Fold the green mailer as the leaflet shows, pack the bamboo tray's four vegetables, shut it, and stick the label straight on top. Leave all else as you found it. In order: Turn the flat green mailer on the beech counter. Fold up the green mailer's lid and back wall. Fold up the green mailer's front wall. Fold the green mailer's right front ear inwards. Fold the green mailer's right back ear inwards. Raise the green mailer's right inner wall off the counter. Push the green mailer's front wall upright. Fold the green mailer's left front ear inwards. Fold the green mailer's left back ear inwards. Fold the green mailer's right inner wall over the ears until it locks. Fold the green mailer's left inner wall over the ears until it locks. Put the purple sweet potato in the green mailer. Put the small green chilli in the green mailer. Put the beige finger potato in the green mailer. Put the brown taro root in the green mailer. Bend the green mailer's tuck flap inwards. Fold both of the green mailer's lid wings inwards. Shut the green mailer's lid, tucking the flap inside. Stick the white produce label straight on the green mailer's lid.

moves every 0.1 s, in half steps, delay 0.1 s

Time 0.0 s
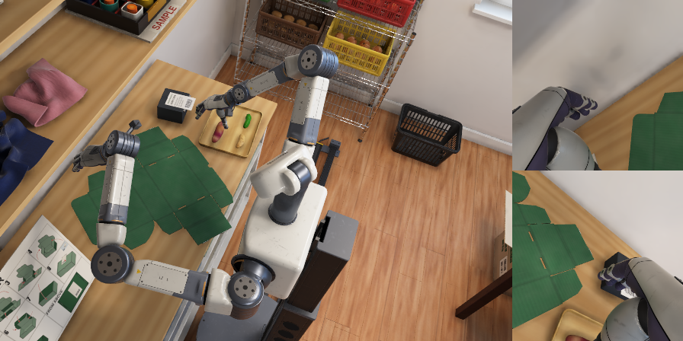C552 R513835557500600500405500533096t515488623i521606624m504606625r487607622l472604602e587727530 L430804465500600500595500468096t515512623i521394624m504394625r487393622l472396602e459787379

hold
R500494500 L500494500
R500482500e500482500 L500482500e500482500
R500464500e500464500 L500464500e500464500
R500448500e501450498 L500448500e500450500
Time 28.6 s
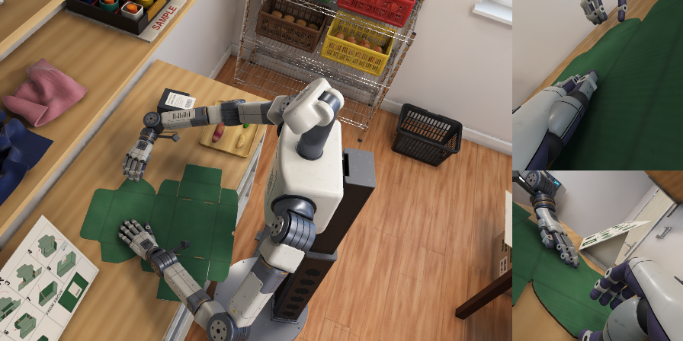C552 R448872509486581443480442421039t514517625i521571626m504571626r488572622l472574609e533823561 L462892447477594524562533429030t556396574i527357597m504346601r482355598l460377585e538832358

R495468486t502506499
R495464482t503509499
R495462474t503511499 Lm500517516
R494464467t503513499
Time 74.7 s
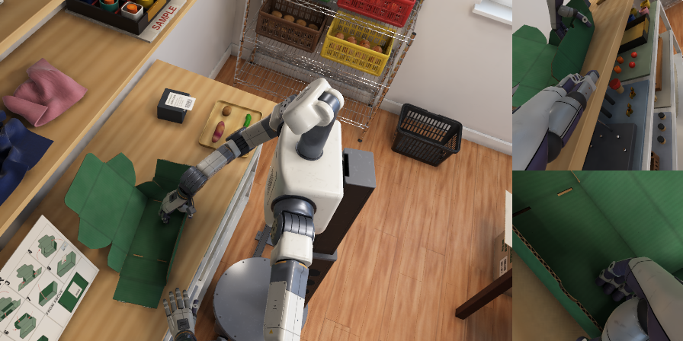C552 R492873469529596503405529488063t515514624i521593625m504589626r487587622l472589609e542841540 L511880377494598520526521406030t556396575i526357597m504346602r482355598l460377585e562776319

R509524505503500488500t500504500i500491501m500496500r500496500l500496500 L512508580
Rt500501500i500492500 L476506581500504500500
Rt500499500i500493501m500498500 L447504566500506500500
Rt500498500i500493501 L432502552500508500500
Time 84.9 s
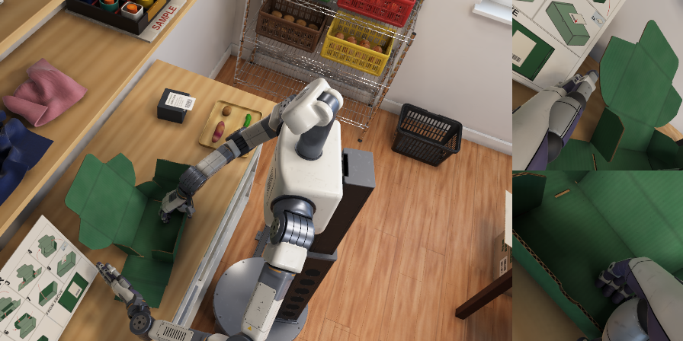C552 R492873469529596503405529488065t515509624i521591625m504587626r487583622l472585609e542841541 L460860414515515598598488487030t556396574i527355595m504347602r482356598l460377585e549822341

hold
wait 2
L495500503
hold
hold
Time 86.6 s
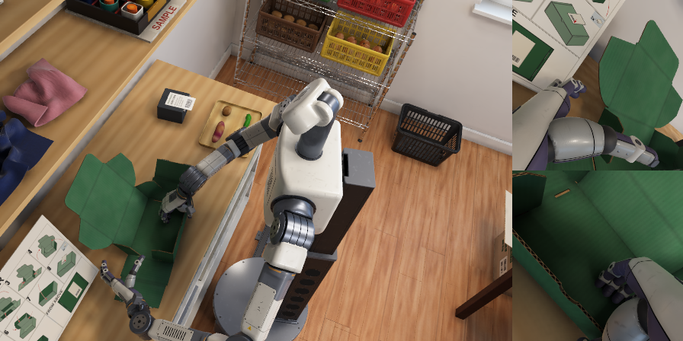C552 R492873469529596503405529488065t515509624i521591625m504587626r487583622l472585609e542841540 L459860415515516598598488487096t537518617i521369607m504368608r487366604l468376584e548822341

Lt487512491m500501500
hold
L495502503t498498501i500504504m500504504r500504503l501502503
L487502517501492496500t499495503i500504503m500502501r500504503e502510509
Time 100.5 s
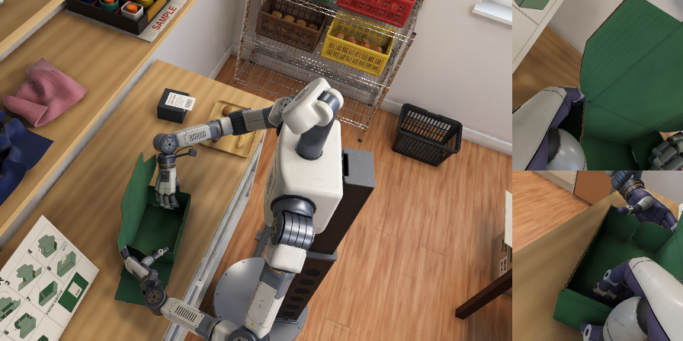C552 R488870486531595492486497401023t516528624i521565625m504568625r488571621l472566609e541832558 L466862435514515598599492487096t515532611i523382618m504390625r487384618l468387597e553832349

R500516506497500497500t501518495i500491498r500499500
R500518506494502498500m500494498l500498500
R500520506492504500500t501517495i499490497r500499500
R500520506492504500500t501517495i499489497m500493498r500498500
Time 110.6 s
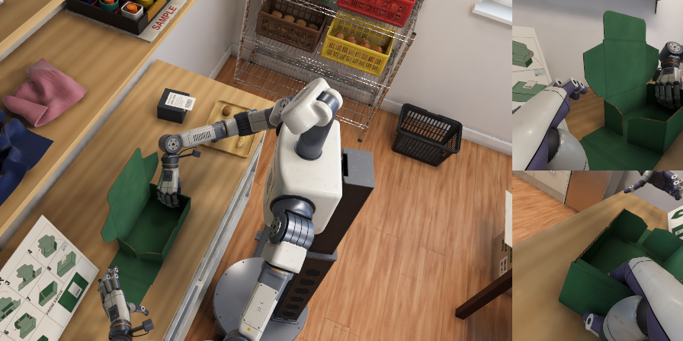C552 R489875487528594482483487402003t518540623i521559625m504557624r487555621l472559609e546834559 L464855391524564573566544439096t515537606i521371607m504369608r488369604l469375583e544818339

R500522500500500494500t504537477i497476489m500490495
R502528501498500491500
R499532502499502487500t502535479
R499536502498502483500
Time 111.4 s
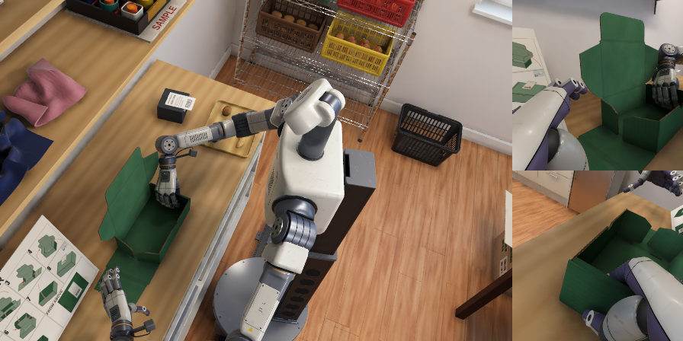C552 R488875487531593482484487402002t520541622i521559626m503556624r488554620l472557608e544834557 L465855391524564573566545440096t515537606i521371607m504369608r488369604l469375583e544818340

hold
R501536504497504479500
R501538504496504476500
hold
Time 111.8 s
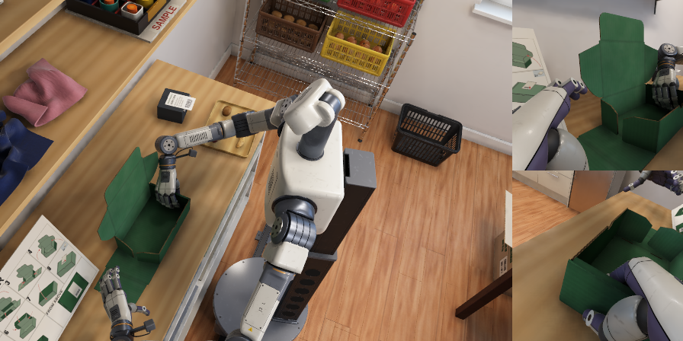C552 R488875487532593482483487402002t520541622i521559626m503556624r488554620l472557608e544834557 L465855391524564573566545440096t515537606i521371607m504369608r488369604l469375583e544818340

hold
R502538507497502479500
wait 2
R503532505508498486500
R503526503520494493500
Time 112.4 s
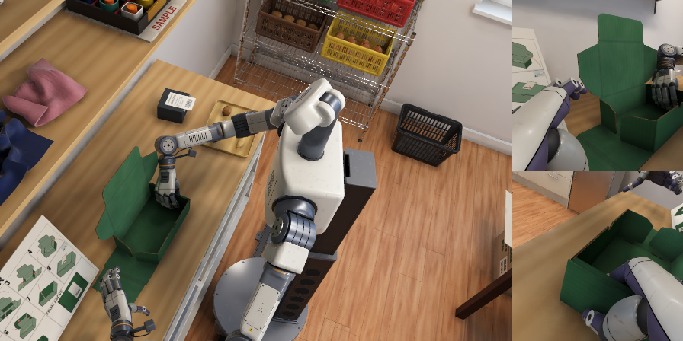C552 R488875487532593482483487402002t520541622i521559626m503556624r488554620l472557608e544834557 L465855391524564573566545440096t515537606i521371607m504369608r488369604l469375583e544818340

R504522501524494494500
R504520501520494495500
R505518503512496495500
hold
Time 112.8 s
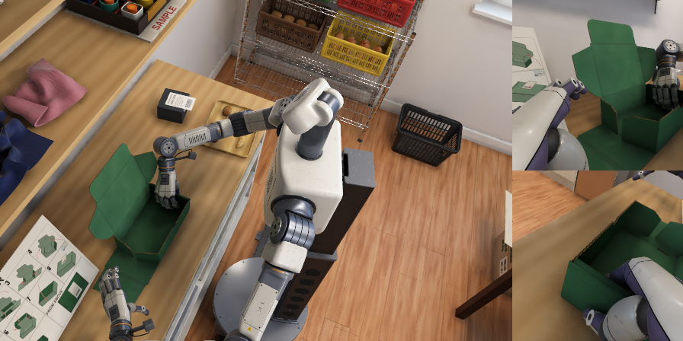C552 R488875487530595495487499401002t520542622i521560626m503557624r488554621l472558608e541833557 L464855391524564573566545439096t515537606i521371607m504369608r488369604l469375583e544818339

hold
hold
R503520503
hold
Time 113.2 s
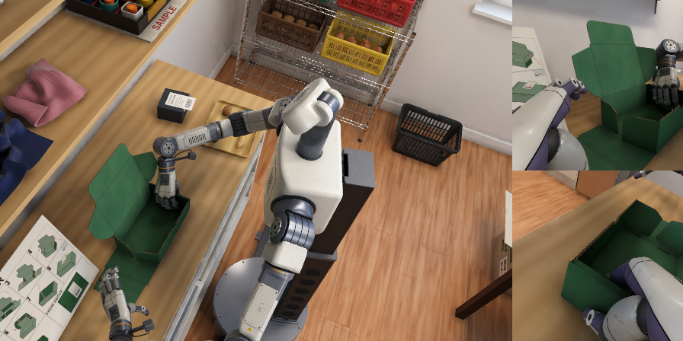C552 R488875487531595494486499401002t520542622i521560626m503557624r488554621l472558608e541833557 L464855391524564573566545439096t515537606i521371607m504369608r488369604l469375583e544818339

hold
Lt500499501i500501501
R505520503507498496500 Lt501495505i500506506m500504503r500501502l500501501
Lt503487511i500514512m500511509r500507507l501504505
Lt502482513i500520514m500517513r500511510l501510511
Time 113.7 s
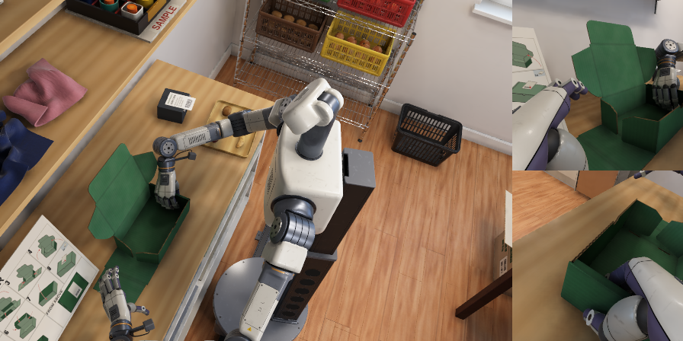C552 R488875487530595495486499401002t520541622i521560626m503557624r488554621l472558608e541833557 L464855391524564573566545439096t515534609i521374611m504371610r488370605l469375584e544818339

Lt501481512i500515510m500518513r500520514l501513513
Lt501487507i500511506m500515509l502515513
Lt500493503r500512507l501510508
Lt498497501r500506503l501507505
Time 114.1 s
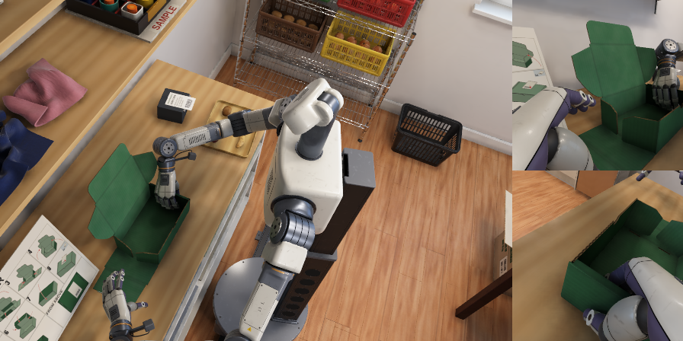C552 R488875487531595495486499401002t520541622i521560626m503557624r488554621l472558608e541833557 L464855391524564573566545439096t517514623i521392623m504392625r488389620l471390599e544818339

Lm500501500
R505514503 Lt498488502i500512502m500512500r500513500l501511506
R505506503 Lt499484501i500512501
R512502509 L497502503501506504500t500486501i500513501m500512500r500511500l501509504
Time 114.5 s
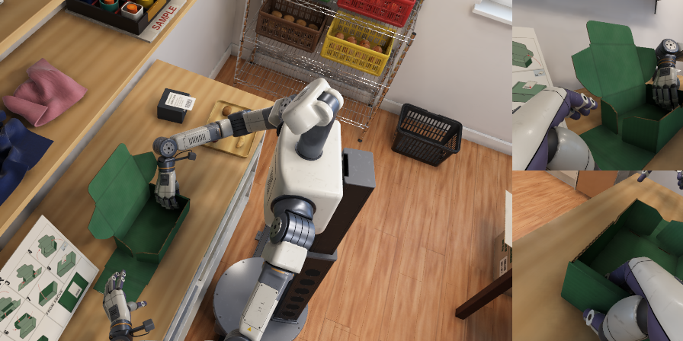C552 R488875487531595495486500401002t520541622i521560626m503557624r488554621l472558608e541833557 L464855391524564573566545439091t515506624i521401626m504400626r488400622l472400605e544818339

R528502520e515492523 L499504510500518516500t500490500i500510500m500512500r500512500l500510504
R540504527e528492534 L500506516500526525500t500489500i500511500m500512500r500512500l500509502
R546504531 L499504518500530529500t500489500i500510500m500512500r500512500l500516502
R545504533 L501506519500530529500t500490500i500510500m500512500r500512500
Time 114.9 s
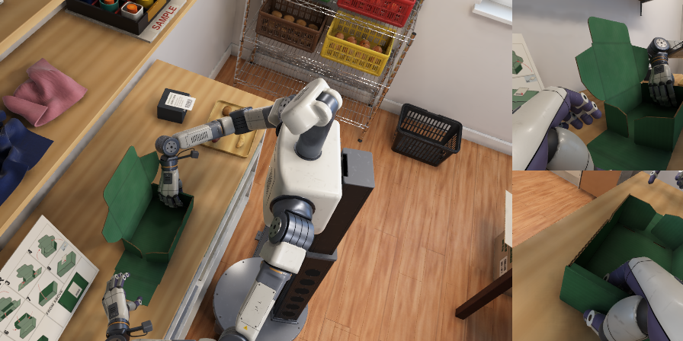C552 R493875490532595497487501401002t519541622i521559626m503558625r488556621l472558608e545831563 L464856393525567570553551432060t515491625i521415626m504415626r488415622l472413609e539820343

R543504532 L502506517500530529500t500491500i500512500m500512500r500512500l500511500
R543504532 L500506516500530529500t500492500i500505500m500505500r500505500l500503500
R543504532 L499504518500532529500t500498500i500506500m500504500r500504500l500503500
R536508526 L499506518500532529500t500497500
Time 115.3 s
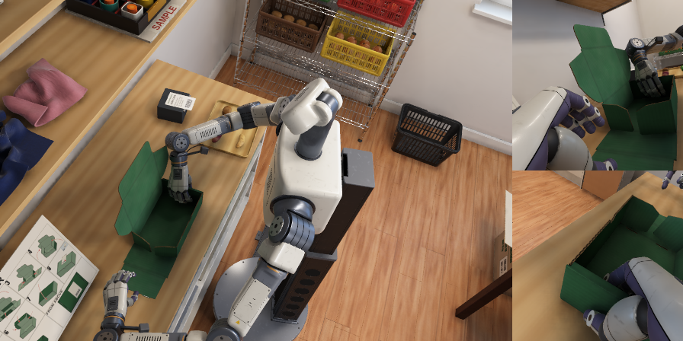C552 R501875496532595497487501401002t519541622i521559626m503557624r488555621l472558608e553830569 L464857396525571565527560424039t515480625i521426626m504427626r488426622l472425610e532821349

R521516516 L501506519499530529500t500496499i500505499m500503499
R509520506 L502506517500530529500t500499500i500501500m500501500
L500506516500530529500t500499500
L499508518500530529500i500499500
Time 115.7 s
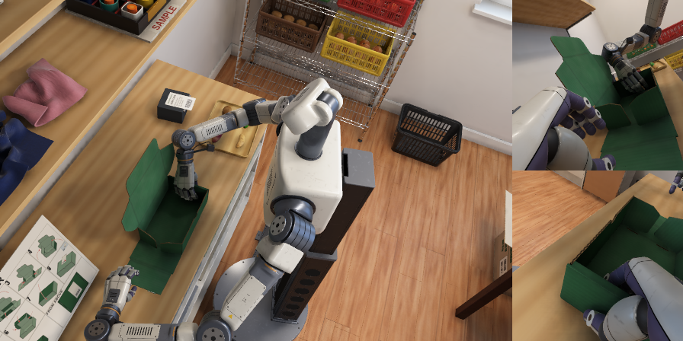C552 R504875498531595496487501401002t519541622i521559626m503557624r488555621l472558608e555829571 L464858399523576560498562422033t515478624i521430626m504429625r488428622l472426610e526821353

L499506518499530529500
L500504515498524522500
L500502508499514512500
L499502504
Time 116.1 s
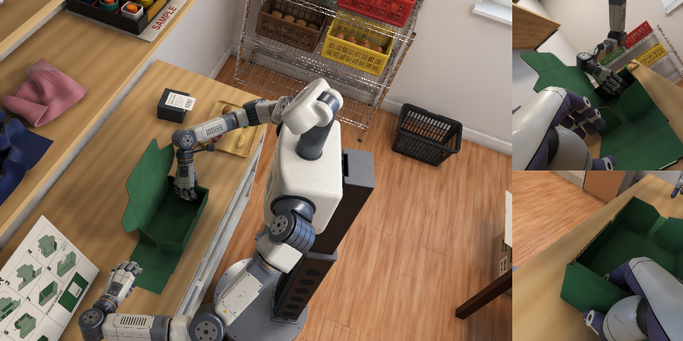C552 R504875498532595496487500401002t519541622i521559626m503557624r488555621l472558608e555829571 L464859402520581556474559424034t515478625i521429625m504429626r488428622l472426610e523820356

hold
hold
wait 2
L502500501
L504498501
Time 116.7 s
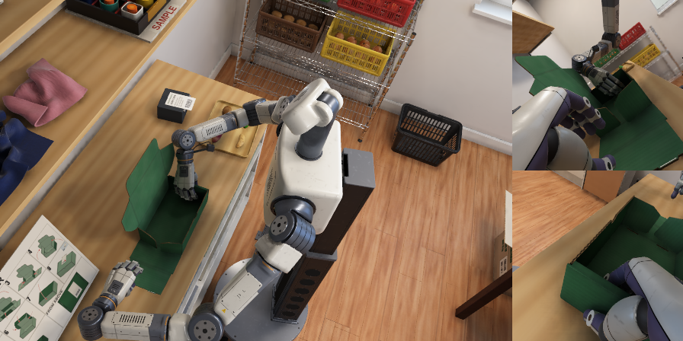C552 R504875498532595496487500401002t519541622i521559626m503557624r488555621l472558608e555829571 L465859402520581555473559424034t515478625i521429625m504429626r488428622l472426610e523820356

hold
hold
hold
L506518500500498500500e510500492
L517536498500494500500
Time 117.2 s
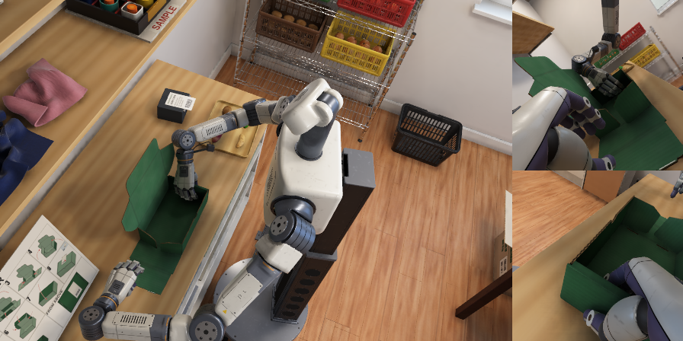C552 R504875498532595496487500401002t519541622i521559626m503557624r488555621l472558608e555829571 L465859402520581555473559424034t515478625i521429625m504429626r488428622l472426610e524820355

L525550499500492500500
L522546502499494502500
L514530502499496502500
L504512501
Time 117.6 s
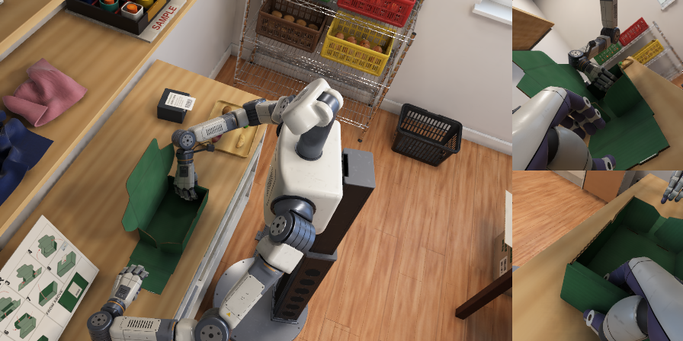C552 R504875498532595496487500401002t519541622i521559626m503557624r488555621l472558608e555829571 L470868402517581556476559423034t515478625i521429625m504429626r488428622l472426610e529823354

hold
hold
L499512504
L500522506
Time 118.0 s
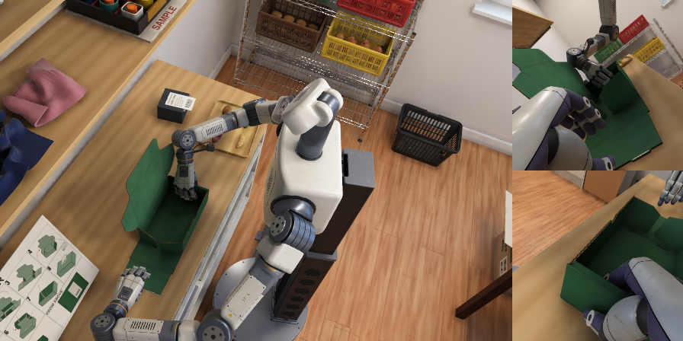C552 R504875498532595496487500401002t519541622i521559626m503557624r488555621l472558608e555829571 L470869402517581556476559423034t515478625i521429625m504429626r488428622l472426610e529823354

L500528506
L500526506
L499518504
hold
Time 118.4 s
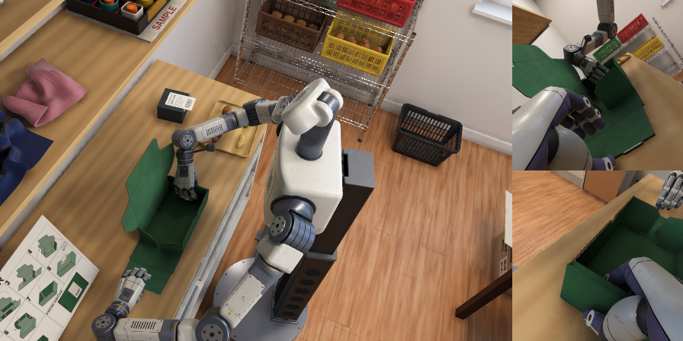C552 R504875498532595496487500401002t519541622i521559626m503557624r488555621l472558608e555829571 L470873403517581556476559423033t515477624i521429625m504429626r488428622l472426610e529825356

hold
hold
L500500508t500502500
L502500517
L504500522
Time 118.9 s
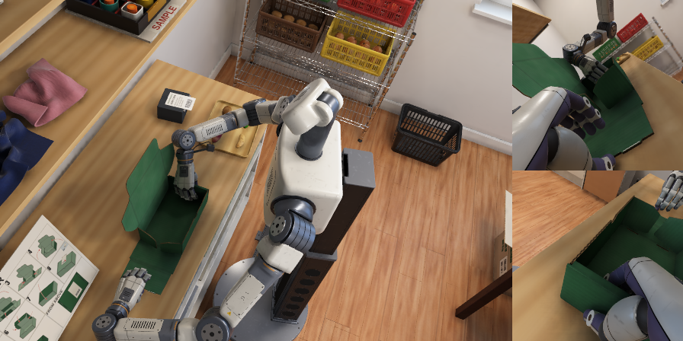C552 R504875498532595496487500401002t519541622i521559626m503557624r488555621l472558608e555829571 L471873404517581556476558423034t515478624i521429625m504429626r488428622l472426610e529825356

L505500520
L505496514
L502494509
L502486509
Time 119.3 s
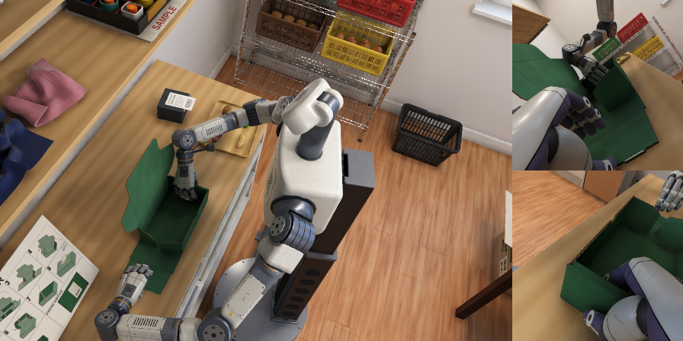C552 R504875498532595496487501401002t519541622i521559626m503557624r488555621l472558608e555829571 L472873407517581556476558422038t514482625i521429625m504429626r488428622l472426610e530826356

L501476511501500498500t501496500
L502466515t501494499
L504460522t502492499
L507460529t502490499e508492486
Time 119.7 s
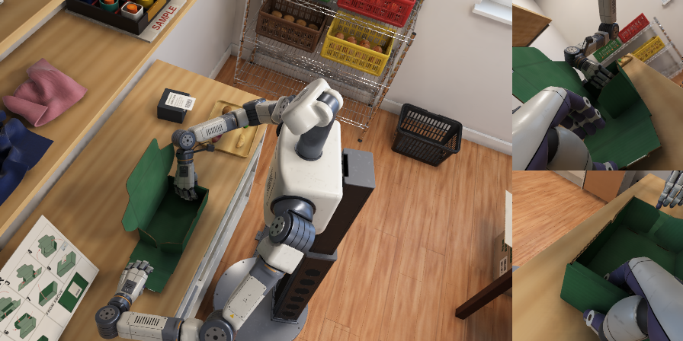C552 R504875498532595497487501401002t519541622i521559626m503557624r488555621l472558608e555829571 L472867408517582555476558422042t514486625i521429625m504429626r488428622l472426610e532825353

L509464536t502487499
L511470542t502484498
L514476549t502482498
L516484554t502480498
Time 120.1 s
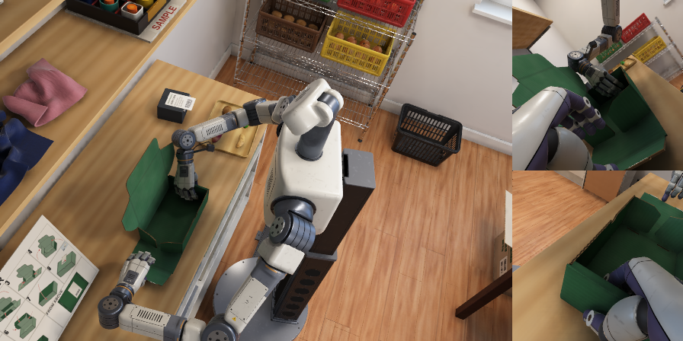C552 R504875499532595497487501401002t519540622i521559626m503556624r488554620l472558608e555829571 L473859413516582555476557421044t515488625i521429625m504429626r488428622l472426610e533823351

L518492557t502478497
L519504559t502479497
L518510557
L514508547t502502501
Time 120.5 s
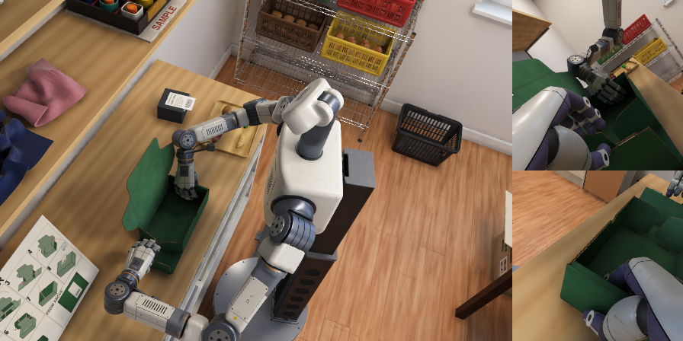C552 R504875499532595496487501401002t519541622i521559626m503556624r488554620l472558608e555829571 L476857423517582555476558422020t516464621i521429625m504429626r488428622l472426610e534826352

L512502539t500509502
L506478524t499512503
L498452506498500499500t498511502
L489456478486500505500e489468472
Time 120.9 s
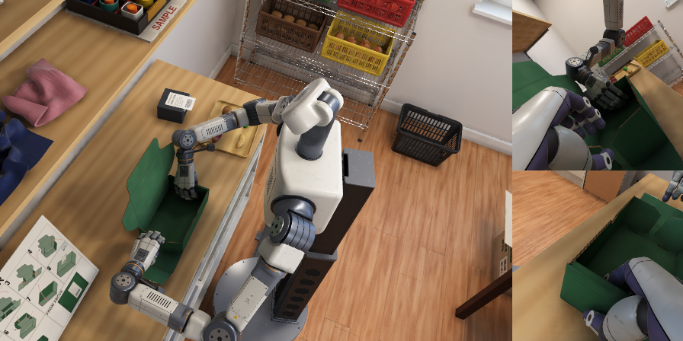C552 R504875499532595497487501401002t519540622i521559626m503556624r488554620l472558608e555829571 L478853428517581555476558422031t516474624i521429625m504429626r488428622l472426610e534826353

L483482454473500509500
L479508440464500511500
L476518436461500512500t500501500
L476524436460500512500
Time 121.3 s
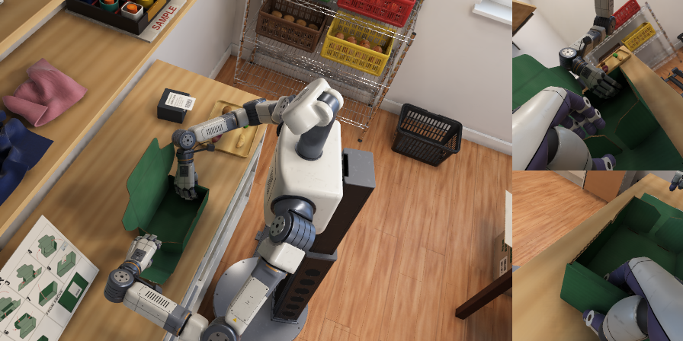C552 R504875499532595497487501401002t519540622i521559626m503556624r488554620l472558608e555829571 L475853418511592537473539412033t515477624i521429625m504429626r488428622l472426610e532819347

L479522440461500512500
L485514463475500508500
L492506483
hold
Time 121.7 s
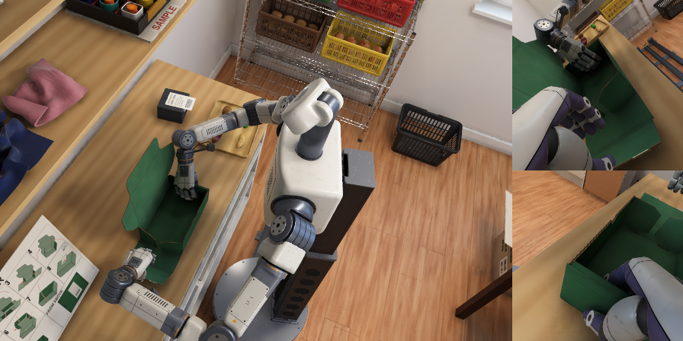C552 R504875499532595497487501401002t519540622i521559626m503556624r488554620l472558608e555829571 L472856409506598520471521406034t515478624i521429625m504429626r488428622l472426610e531815344

hold
hold
L492528490514500495500t500495500i500505500m500505500r500505500l500504500
L491552481527500491500
L489568478534500488500i500505500m500506500r500505500l500504500
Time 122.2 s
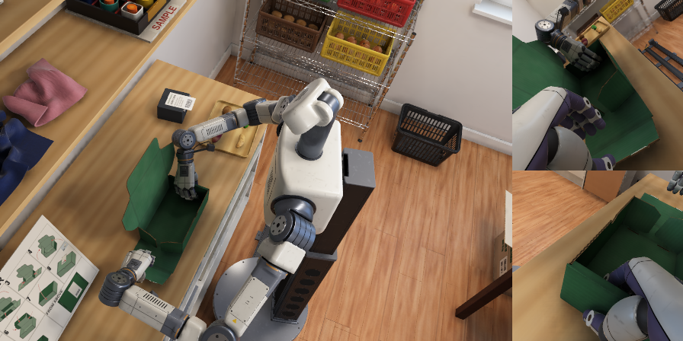C552 R504875499532595497487501401002t519540622i521559626m503556624r488554620l472558608e555829571 L472860407509596528472529409027t515474624i521433625m504432626r488432622l472429610e532817346

L492562490530502489500t500496500i500505500m500506500r500505500l500505500
L499552510518502495500t500496500i500505500m500506500r500505500l500505500
L505538526507500498500i500505500m500506500r500505500l500506500
L506520524t500496500i500505500m500506500r500505500l500506500
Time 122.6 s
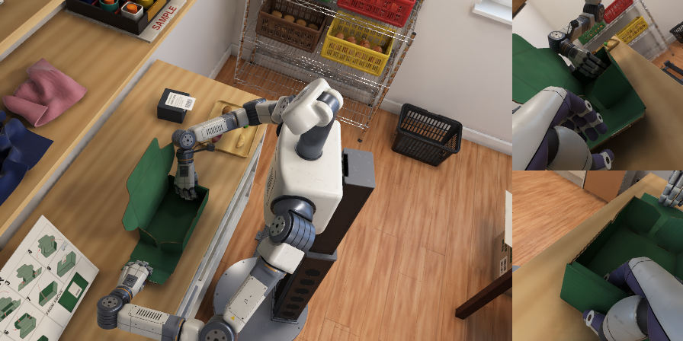C552 R504875499532595497487501401002t519540622i521559626m503556624r488554620l472558608e555829571 L472870408513590541473543414016t515470624i521438625m504439626r488437622l472435610e532823351

L501508511500500500500t500496500i500505500m500506500r500505500l500506500
Lt500496500i500505500m500506500r500505500l501506500
Lt500496500i500506500m500506499r500505500l501507500
Lt500496500i500506500m500501499r500505500l500506499
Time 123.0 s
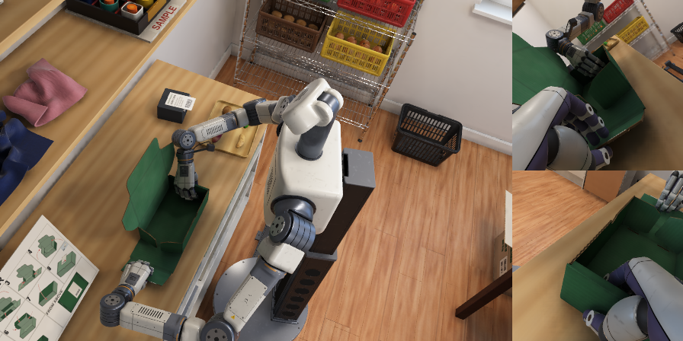C552 R504875499532595497487501401002t519540622i521559626m503556624r488554620l472558608e555829571 L472871410513590542473543414007t515466624i521444626m504445626r488443622l472442610e532824352

Lt500499500i500503500m500502499r500507500l500507499
Lt500493497i499503498m500504498r500506500
Lt501486495i499506497m500505498
Lt502482493i499508496m500506497r500503498
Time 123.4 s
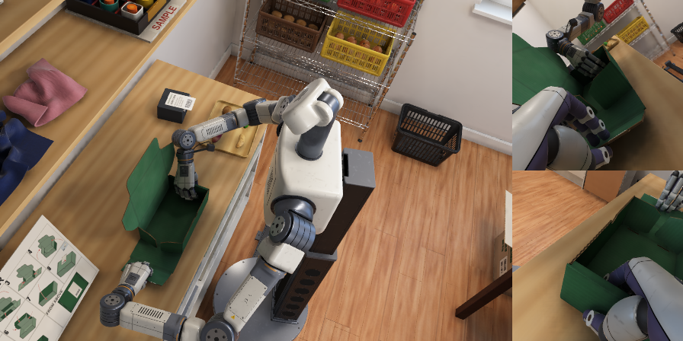C552 R504875499532595497487501401002t519541622i521559626m503556624r488554620l472558608e555829571 L472871410513590542473544414004t515465624i521447625m504446626r488449623l472449609e532824352

Lr500504498
Lt501485495
Lm500507497
Lr501505498
R498502499500500500500
hold
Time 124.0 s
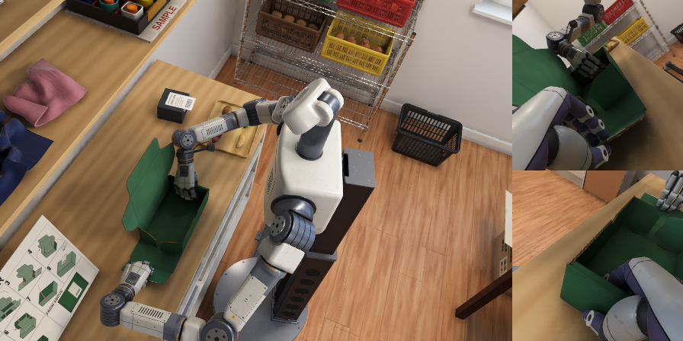C552 R504875499532595497487501401002t519541622i521559626m503556624r488554620l472558608e555829571 L472870410513590542472544415002t515464623i521447625m504446626r487448622l472449609e532824352

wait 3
R498500499500500500500
hold
hold
R501500498 L501504498
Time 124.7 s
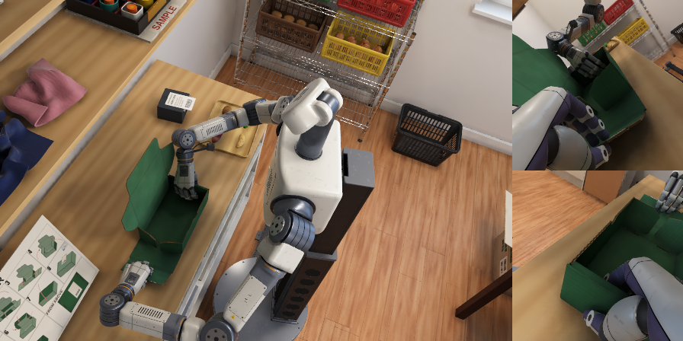C552 R504875499532595496487500401002t519541622i521559626m503557624r488554621l472558608e555829571 L472870410513590542472544415002t515464623i521447625m503446625r487449622l472449609e532824352

Rt501529485i499480491m501491496
Rt500512496i499492498m501497499r500499500
Rt500499500i499501500m500501500r500501500l500501500 L498504499
R501494502502504501500t500498500i499503500m500503500r500503500l500503500
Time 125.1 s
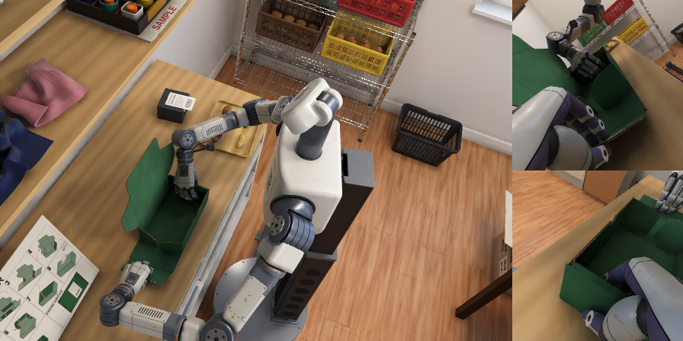C552 R504875499532595496487500401005t520539623i521560626m504557625r488555621l472558608e555829571 L472870410513590542472544415002t515464623i521447625m503446625r487449622l472449609e532824351

R503484503501510502500t500496499i500505499m499505499r500505500l500506500
R501470504497520510500t498483500i500514499m500512499r500519501l498514501 Lt501486495r501506497
R498460501493528517500t497472502i500524499m500526500r500524500l500525501
R494444498496526524500t497476502i499520500m501522501r500518500l498521501
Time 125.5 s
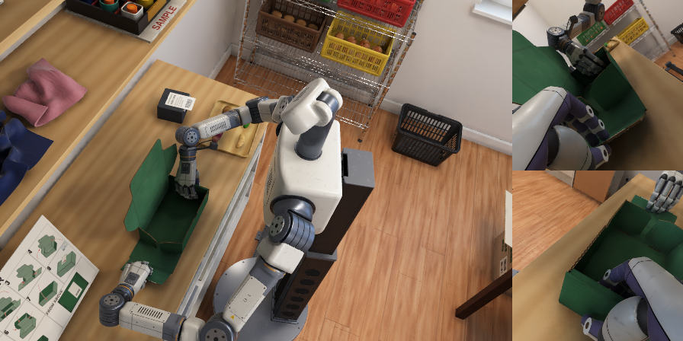C552 R504870499525596491476497403034t518524624i522574625m503571624r488572622l471573610e560827575 L472870410513590542472544415002t515464623i521447625m503446625r487449622l472449609e532824352

R491432494505516526500t498485501i499510500m501513501r500513500l501513500
R487420486511506530500t498495500l501505499 L499506498
R483416477513500530500
R478436453495500528500
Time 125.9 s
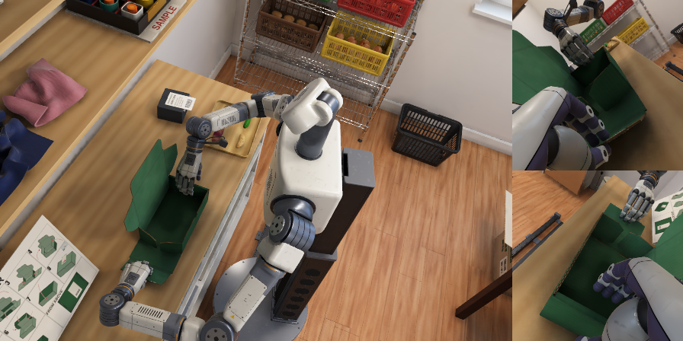C552 R501855497505600494470496405060t515510624i521585625m504584625r488584622l472587609e561823578 L472870410513590542472544415002t515464623i521447625m503446625r487449622l472449609e532824352

R470466426475500524500
R463490405457500520500
R462502396454500517500
R462506395459500514500
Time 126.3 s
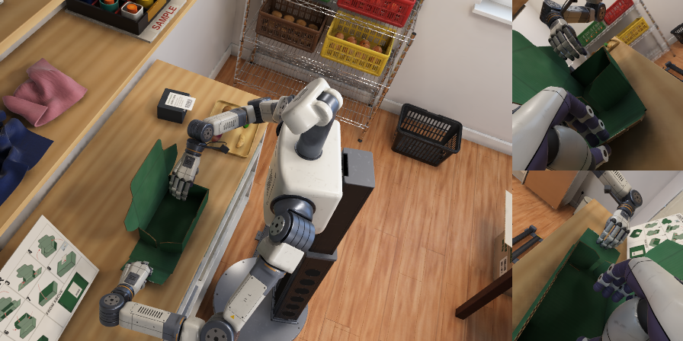C552 R495850479492596472472471408060t515510624i521584625m504584625r488585622l472587609e559831570 L472870410513590542472544415002t515464623i521447625m503446625r487449622l472449609e532824352

R463510393468500510500
R463510391475500508500
R463510391480502507500
R464510389480502507500e475542406
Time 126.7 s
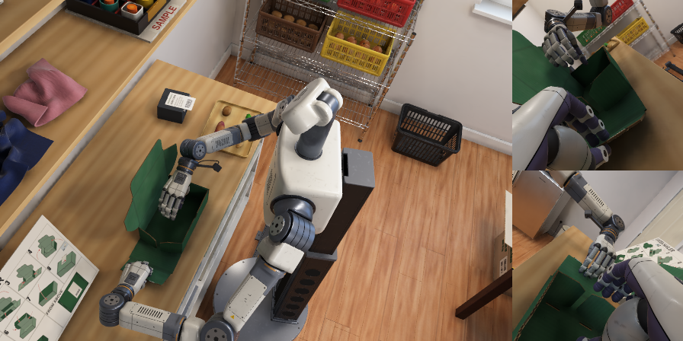C552 R488852457487588455474453416060t515510624i521584625m504584625r488585622l472587609e555841554 L472870410513590542472544415002t515464623i521447625m503446625r487449622l472449609e532824352

R465514393481500507500
R473528414484500506500
R482548443491500504500
R490566475
